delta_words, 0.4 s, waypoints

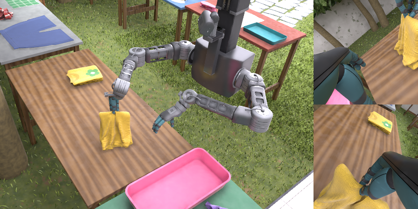R -177 1127 1297, -1 98 -21, -37 19 91, 0, tips 15 41 125, 22 54 127, 2 50 125, -13 47 122. L 105 1113 1171, -15 99 -8, 88 17 44, 96, tips 15 10 124, 21 -104 124, 4 -105 125, -13 -105 121. Base. Camera 1335, 4 63 77, 100 -6 0

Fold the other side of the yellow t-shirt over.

R right 2 up 48 near 6 tipaway 2 ccw 5t506543474i496471485m504488493 L right 0t500500500i500500500m500500500r500501500 B500500500
